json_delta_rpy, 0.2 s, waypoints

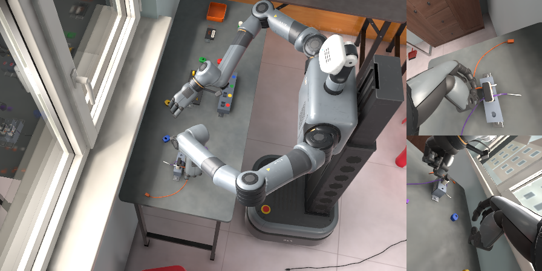R 612 -12 99, 38 10 -92, 50 81 30, 5, tips 17 31 107, 25 61 109, 6 44 74, -13 40 66. L 539 204 32, 22 -31 -93, 23 -90 36, 0, tips 18 -39 107, 24 -50 109, 6 -45 64, -14 -42 57. Base. Camera 426 1022 1776, 3 -49 -87, -99 -12 3

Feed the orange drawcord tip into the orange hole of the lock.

{"right": {"position": {"x": 0.3, "y": -0.3, "z": -0.3}, "rotation": {"roll": -0.3, "pitch": 0.5, "yaw": 0.5}, "grip": 0.06, "thumb": {"thumb_x": 0.1, "thumb_y": 0.5, "thumb_z": 0.0}, "index": {"index_x": 0.3, "index_y": 0.1, "index_z": 0.0}, "middle": {"middle_x": 0.0, "middle_y": 0.0, "middle_z": -0.4}, "ring": {"ring_x": -0.2, "ring_y": 0.0, "ring_z": -1.1}}, "left": {"position": {"x": 6.3, "y": -0.6, "z": 3.9}, "rotation": {"roll": 0.2, "pitch": 7.3, "yaw": -2.2}, "thumb": {"thumb_x": 0.7, "thumb_y": -6.1, "thumb_z": -2.5}, "index": {"index_x": -0.4, "index_y": 5.4, "index_z": -3.2}, "middle": {"middle_x": 0.0, "middle_y": 0.3, "middle_z": 0.5}, "ring": {"ring_x": 0.1, "ring_y": 0.0, "ring_z": 0.0}}}
